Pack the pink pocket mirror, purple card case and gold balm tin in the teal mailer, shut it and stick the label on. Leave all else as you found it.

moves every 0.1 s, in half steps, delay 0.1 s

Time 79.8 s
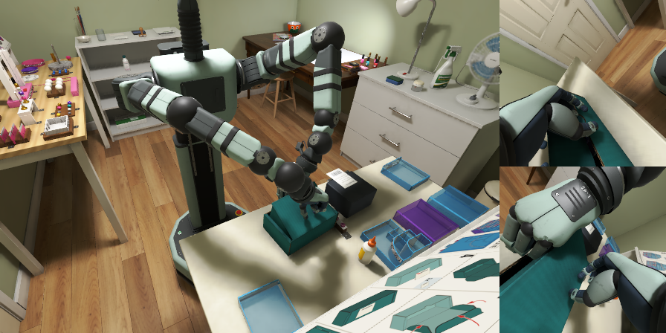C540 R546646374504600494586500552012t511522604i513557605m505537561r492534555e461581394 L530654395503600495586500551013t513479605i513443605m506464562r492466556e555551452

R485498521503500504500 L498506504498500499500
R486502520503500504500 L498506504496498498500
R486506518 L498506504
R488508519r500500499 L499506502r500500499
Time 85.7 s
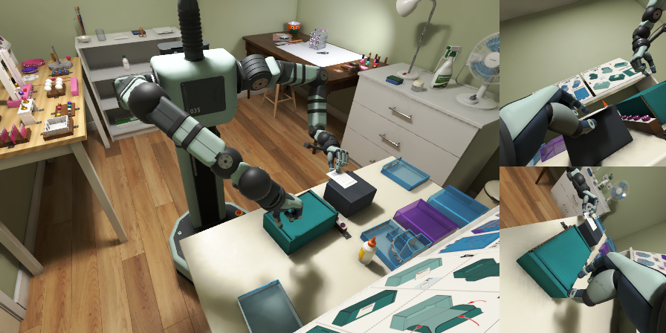C540 R528641360508599488583500556013t512521605i513558605m505536562r492534556e445569384 L575650423483544412470583547004t513473605i513448606m506464562r492467556e569605522

Lt500495500i501506500
Lt500495500i501506500
Lt499495500i500505499
Lt500494499i500501499
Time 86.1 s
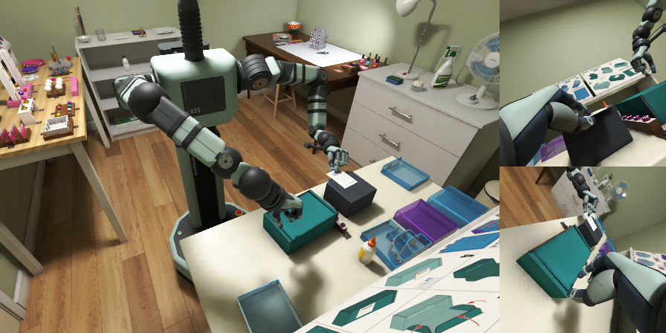C540 R528641360508599488583500556013t512521605i513558605m505536562r492534556e445569384 L575650424483544412470583547000t513469605i514454606m506464562r492467556e569605522

Lt500496498i501506498r500500499
Lt500495498i501508498m500500498r500500498
Lt500497499m500500497r500500497
Lt500496499i501506498
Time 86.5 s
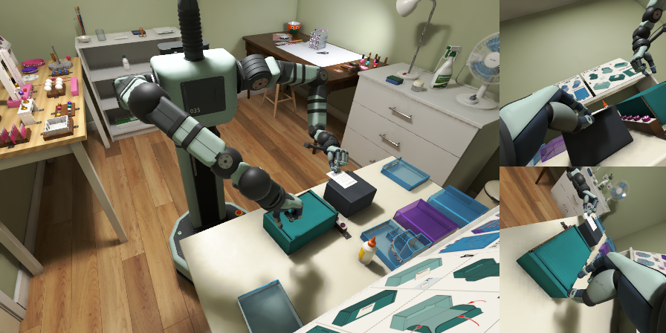C540 R528641360508599488583500556013t512521605i513558605m505536562r492534556e445569384 L575650423483544412470583547000t513467604i514455606m506464561r492466555e569605522

Lm500500497r500500498
Lr500499498
hold
hold
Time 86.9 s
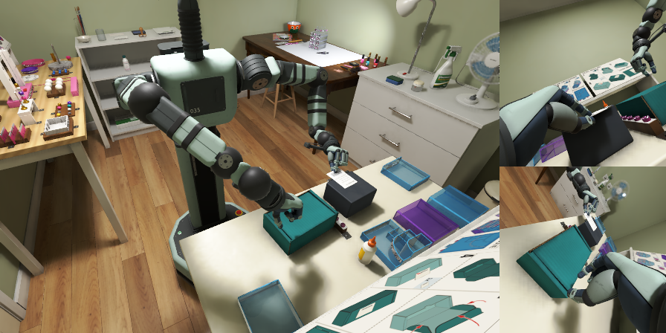C540 R528641360508599488583500556013t512521605i513558605m505536562r492534556e445569384 L575650423483544412470583547000t512468605i514456606m506464558r492466552e569605522

hold
L497502501502500501500e493508510
Le487514516
Le485516521
Le483520520
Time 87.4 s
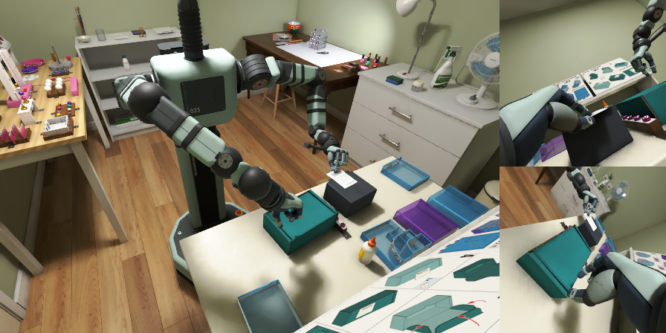C540 R528641360508599488583500556013t512521605i513558605m505536562r492534556e445569384 L575650423483544412470583547000t512468605i514456606m506464558r492466551e568606524

Le482518522
L494496508e486508520
L487490516t502494498i500503499e492492516
L482486522
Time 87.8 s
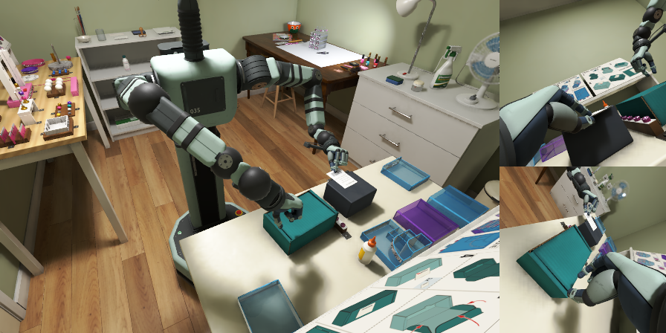C540 R528641360508599488583500556013t512521605i513558605m505536562r492534556e445569384 L574649424483544412470583547000t512467605i514456606m506464558r492466551e565609528

L480480530
L479468532t503496499e506460505
L481460524e496464516
L478458512e487474525
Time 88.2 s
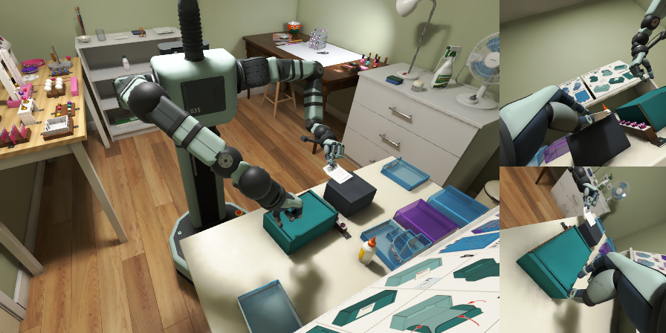C540 R528641361508599488583500556013t512521605i513558605m505536562r492534556e445569384 L571645429483544412470583548000t513467604i514458605m506464558r492466551e565602529

L469460491e492482516
L456464467
L443472440
L439482422498498499500
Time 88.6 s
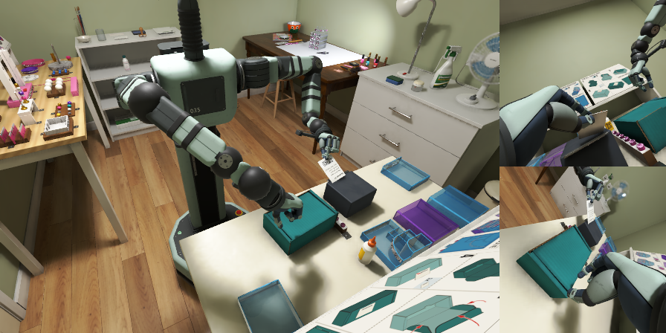C540 R528641360508599488583500556013t512521605i513558605m505536562r492534556e445569384 L564637425483544412470583548000t513467604i514458605m506464558r492466551e564598532

L444490420e572474339
L449496425501498498500e549488350
L441504425e522520372
L435502420e508538387
